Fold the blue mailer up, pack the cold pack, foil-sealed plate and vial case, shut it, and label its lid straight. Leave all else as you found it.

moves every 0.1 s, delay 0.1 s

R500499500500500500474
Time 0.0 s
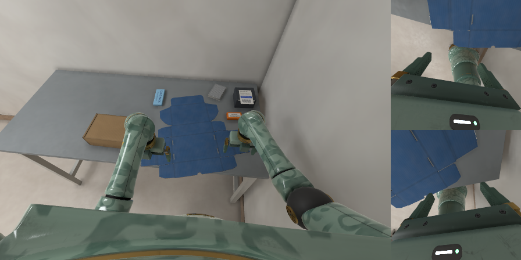C556 R547674340500600500600500491110e564606271 L459660328500600501600500491110e446615256

R491488504503495501500
R478470511508486503500
R470459514511481503500
R467456515511480503500 L500499499
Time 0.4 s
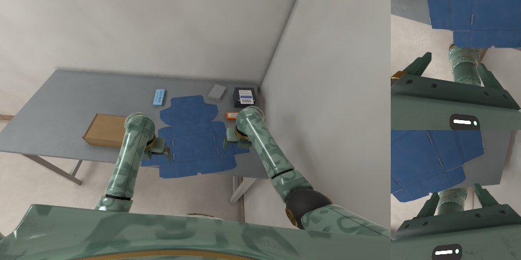C556 R541666343497600508600502505084e563606270 L459660328500600501600500491110e446615256

R467457516511480504500
R468456517512479504500
R469456516512480504500
R468456515511480504500
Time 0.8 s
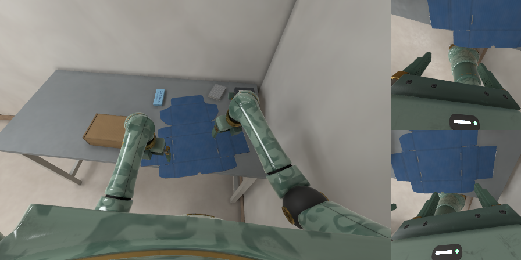C556 R527646350487596523594504535084e561606272 L459660328500600501600500491110e446615256

R467456516511480504500
R468457516511480504500
R477467511509485503500
R491485504
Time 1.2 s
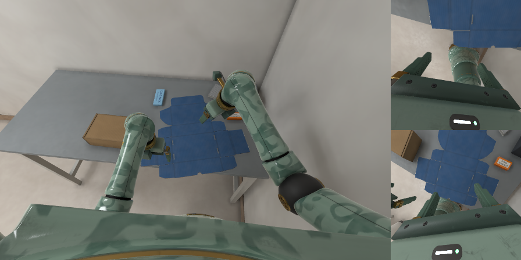C556 R514627357474591533579500562084e559601278 L459660328500600501600500491110e446615256

hold
R500500500
hold
R500500500
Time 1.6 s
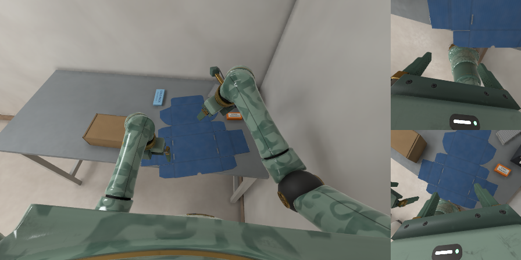C556 R512626358472590534577500564084e559601279 L459659328500600501600500491110e446615256

L501499501500501500500
L507497507501504499500
L517493516503509497500e495498515
L527489524504514495500e490495524
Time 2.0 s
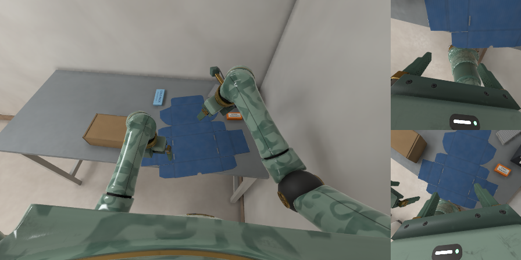C556 R513626358472590534577500563084e559601280 L461659330501600502599499487110e447614258

L534485529504519494500e488492533
L538482531504523493500e485487540
L536481530504525494500e482482545
L529481528502525496500e480476549
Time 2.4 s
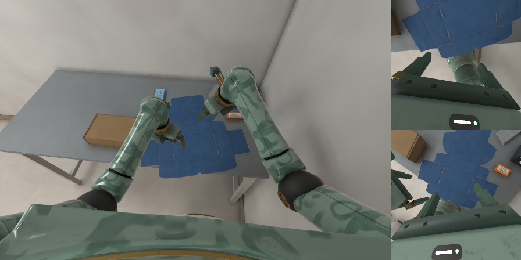C556 R513626358472590534577500563084e559601279 L477652343511599506590493457110e442611271

L517483526500524499500e478470550
L502484526499521501500e476463549
L486485527497517502500e475458545
L472484529496512503500e474454541
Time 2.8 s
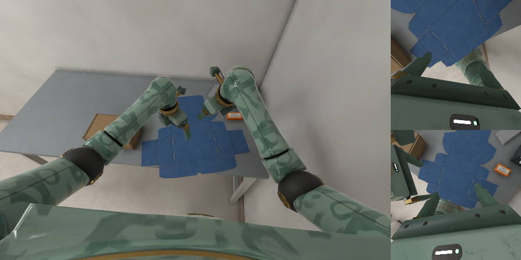C556 R513626358472590534577500563084e559601279 L482645354512599501571493430110e433598293

L461482530497506504500e474453534
L455480530498501504500e476455526
L452477529498497503500e479458520
L453476527499495502500e482462515
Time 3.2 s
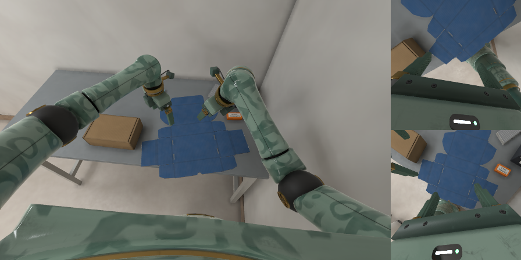C556 R513626358472590534577500563084e559601279 L464637367505600496566494425110e422578308

L459478522500495501500e484469509
L469482516501495500500e487477505
L479487510501496500500e491485502
L490493504e496492501
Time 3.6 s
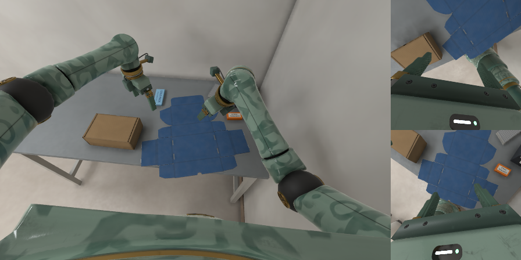C556 R513626358472590534577500563084e559601279 L448628376505600497571494430110e415564313

hold
hold
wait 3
L501499499
hold
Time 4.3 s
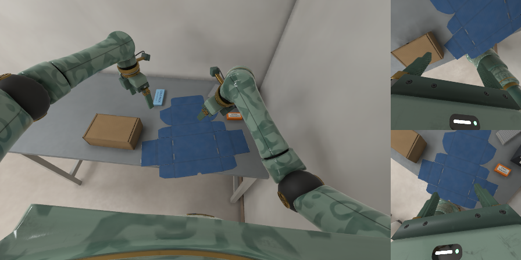C556 R513626358472590534577500563084e559601279 L447628377505600497572495431110e414562313

hold
hold
B500501499
B500506494
B499513487
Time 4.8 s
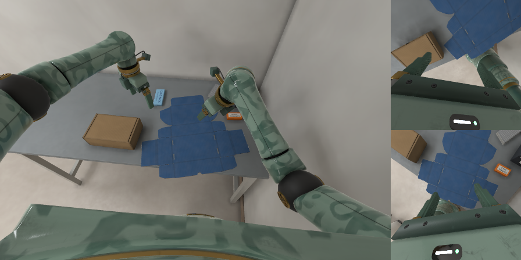C556 R513626358472590534577500563084e559601279 L447628377505600497572495431110e414562313

B499519481
B499525475
B498531470
B498536464
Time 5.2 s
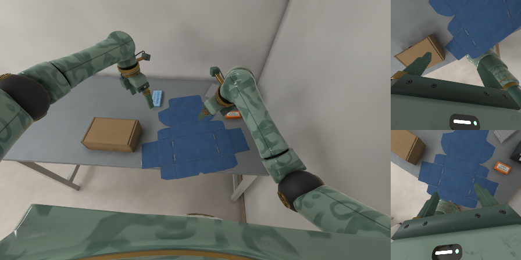C556 R513626358472590534577500563084e559601279 L447628377505600497572495431110e414562313

B498540460
B499543457
B499546454
B498547453
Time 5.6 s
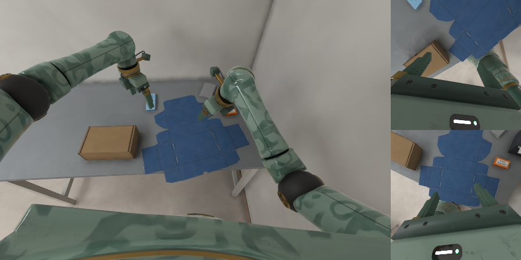C556 R512626358472590534577500563084e559601280 L447627377504600497572495431110e414562313

B498548452
B499549451
B499548452
B498546454
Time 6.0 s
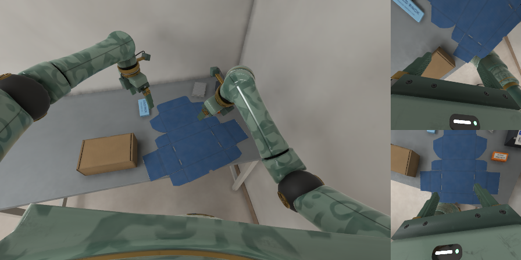C556 R513626358472590534577500563084e559601280 L447627377505600497572495431110e414562314

B498543457
B499540461
B499536464
B498531469
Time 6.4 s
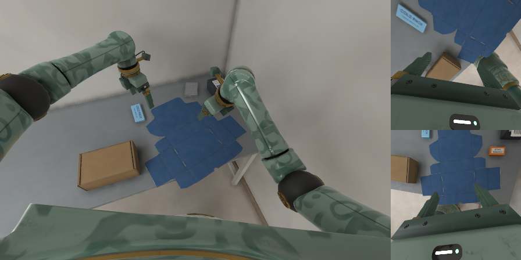C556 R513626358472590534577500563084e559601280 L447628377505600497572495431110e415562313

B498525475
B499519481
B500512488
B500505494
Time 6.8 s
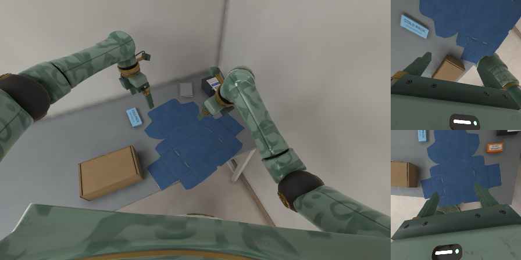C556 R513626358472590534577500563084e560601279 L447628377505600497572494431110e415562313

hold
hold
hold
hold
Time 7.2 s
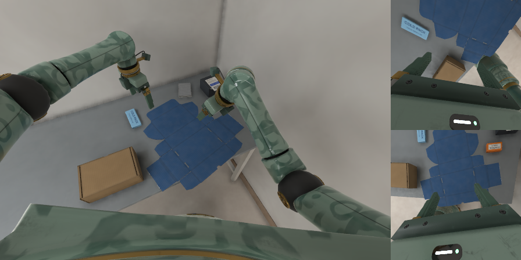C556 R512626358472590534577500563084e559601279 L447628377505600497572495431110e414562313

hold
hold
hold
hold
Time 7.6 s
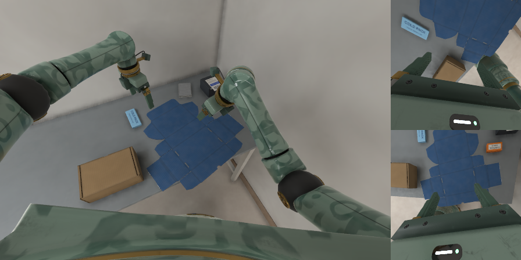C556 R513626358472590534577500563084e559601279 L447628377505600497572495431110e414562313

hold
hold
R500501500 L500501500
R500505500e501505500 L500504499e500507500
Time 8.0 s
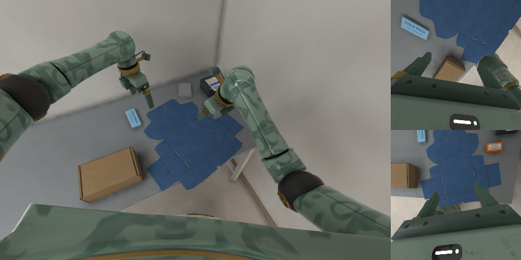C556 R513626358472590534577500563084e559601279 L447628377505600497572495431110e414562313

R500509499e501510501 L500509499e500514499
R500513499e502515501 L500514500e500518499
R500517500e502518501 L500517500e500521500
R501521500e502520501 L500521499e500524500
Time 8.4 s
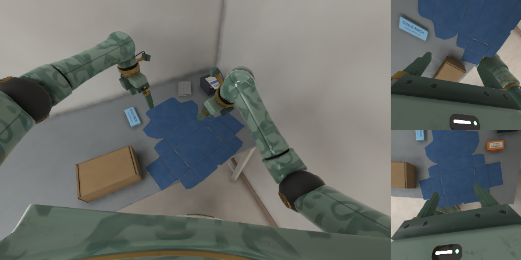C556 R512626358472590534577500563084e559600279 L447628377505600497572495431110e414562313

R500524499e502521500 L500524500e501525500
R500524499e501522500 L501524500e501525500
R500523500e501522500 L500522500e500524500
R500520500e501521501 L500520500e499523500
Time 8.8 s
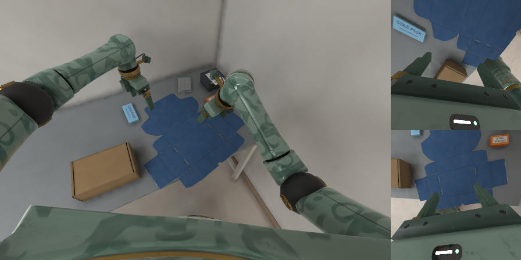C556 R513628357472590534577500563084e560600278 L447629376505600497572494431110e415564312

R500520499e501521501 L500520499e498522500
R500519499e501521501 L500519499e498522501
R500519500e501520502 L500519500e499521501
R500519500e501521502 L500520499e499522501
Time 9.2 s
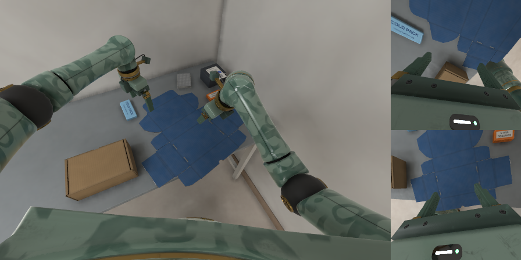C556 R512628356472590534577500563084e561600278 L447629375505600497572495431110e414565311

R500518499e500521502 L500519499e498521501
R500520499e501521501 L500520499e498522501
R500520500e501521501 L500519500e499521501
R500520500e501521502 L500519500e498521502
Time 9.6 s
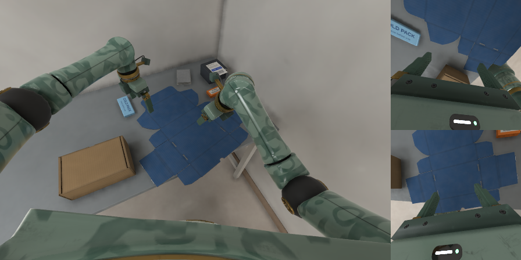C556 R512628354472590534577500563084e561601277 L447630373504600497572495431110e413566310

R500518500e501521502 L500518500e497521502
R500520499e501522502 L500520499e497522501
R500520499e501522502 L500520499e497522502
R500520499e501522502 L500520499e498522502
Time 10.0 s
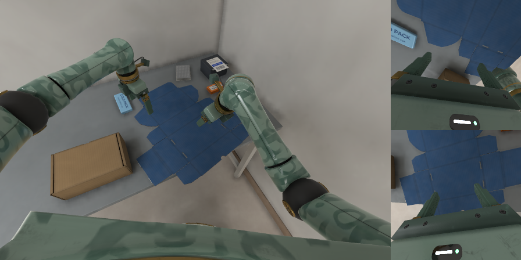C556 R512628352472590534577500563084e561601275 L446630371505600497572495431110e411567308

R500519500e500521502 L500519500e498522502
R500519500e500521502 L500519500e498521502
R500519499e501521502 L500519499e497521502
R501518499499500500500e501521503 L500517499e496520502
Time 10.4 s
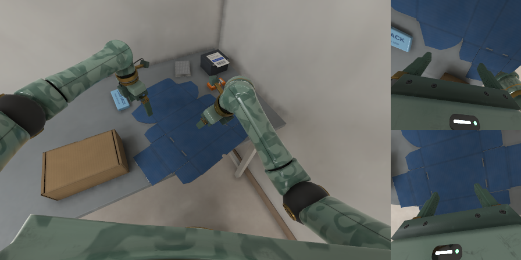C556 R512628350472590534577500563084e561602274 L446630369505600497572495431110e410568307

R500518500e501521503 L500518499e497521503
R499519500e501522502 L500519500e497521503
R500520499e502523502 L500520500e497522503
R500519499e502523502 L500519500e496521503
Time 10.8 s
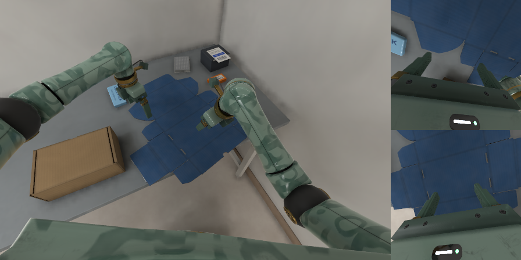C556 R512628348472590533577501563084e562603272 L446630366505600497572495431110e408568305

R500519500e502522502 L500519499e496521503
R500517500e502522503 L500517499e495520503
R500513500501500500500e501522504 L500513500e494519504
R500508500e501515503 L500507500e496512503
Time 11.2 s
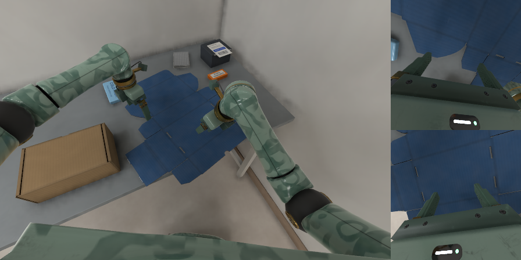C556 R511627344472590533577501563084e562604270 L446629363505600497572495431110e405569303

Re502506502 L500503499e498505501
L500500499
hold
hold
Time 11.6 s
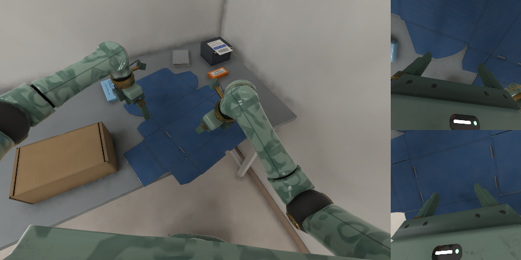C556 R511625344472590534577500563084e563605270 L445627362505600497572495431110e404569303

hold
hold
L501500522
L502500546
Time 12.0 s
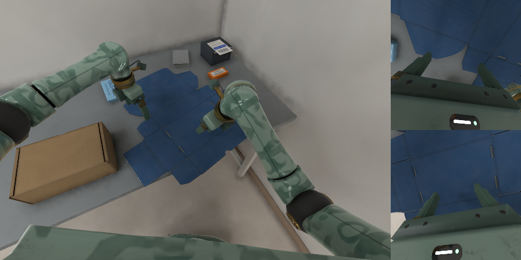C556 R511625344472590534577500563084e563605270 L445627364505600497572495431110e404569303

L503500540
L502500516
hold
hold
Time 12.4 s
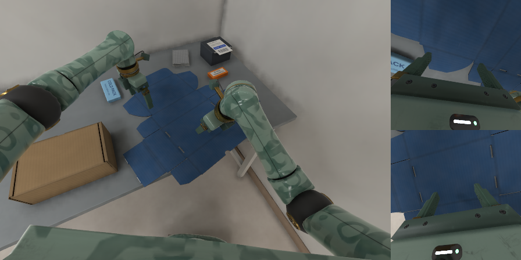C556 R511625343472590534577500563084e563605270 L446627376505600496572494431110e419566310

hold
hold
R499515498 L500499500
R498529496500499500500
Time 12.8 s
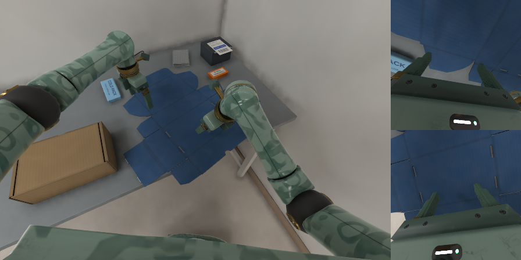C556 R511626344472590534577500563084e563605270 L446627376505600497572495431110e419566310

R499527497
R500517499500500500500
R500508499
hold
